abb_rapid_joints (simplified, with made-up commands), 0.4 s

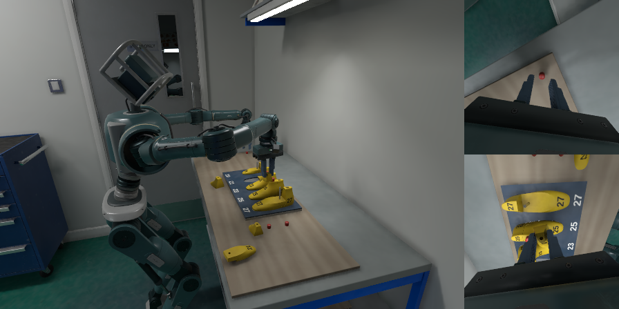R joints 109 51 -106 94 -78 89 -54, 490 -276 145, 0 0 -100, -100 -10 0, 22. L joints 85 27 -83 40 -96 89 -122, 631 303 55, 0 0 -100, 70 -71 0, 31. Torso joints 366. Base. Camera 69 -1115 579, 29 89 -35, 95 -32 -4
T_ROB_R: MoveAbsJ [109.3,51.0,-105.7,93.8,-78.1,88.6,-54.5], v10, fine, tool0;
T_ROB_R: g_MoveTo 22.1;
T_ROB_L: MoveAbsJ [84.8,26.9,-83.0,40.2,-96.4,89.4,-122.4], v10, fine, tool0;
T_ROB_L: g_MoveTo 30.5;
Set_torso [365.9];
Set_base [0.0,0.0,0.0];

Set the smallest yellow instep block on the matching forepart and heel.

T_ROB_R: MoveAbsJ [106.8,33.9,-99.5,83.9,-76.0,91.3,-85.1], v300, fine, tool0;
T_ROB_R: g_MoveTo 10.9;
Set_base [0.0,-0.1,0.0];
